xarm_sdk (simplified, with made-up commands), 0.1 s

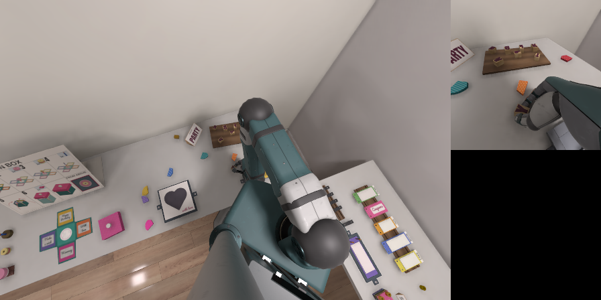R 244 294 22, -28 50 -82, 96 8 -27, 6, tips 16 32 124, 16 63 125, 7 44 71. Base. Head 31 69. Camera -12 202 984, 31 18 -93, 51 -86 0
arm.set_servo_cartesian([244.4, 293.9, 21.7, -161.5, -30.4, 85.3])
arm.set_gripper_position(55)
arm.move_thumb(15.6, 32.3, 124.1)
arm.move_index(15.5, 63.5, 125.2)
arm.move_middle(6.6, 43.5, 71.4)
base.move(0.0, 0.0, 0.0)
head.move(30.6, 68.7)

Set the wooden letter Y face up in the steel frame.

arm.set_servo_cartesian([244.4, 294.1, 28.5, -161.4, -30.4, 85.3])
arm.set_gripper_position(0)
arm.move_thumb(16.4, 42.5, 121.4)
arm.move_index(16.7, 53.2, 122.2)
arm.move_middle(6.6, 43.5, 68.4)
base.move(0.2, 0.0, 0.0)
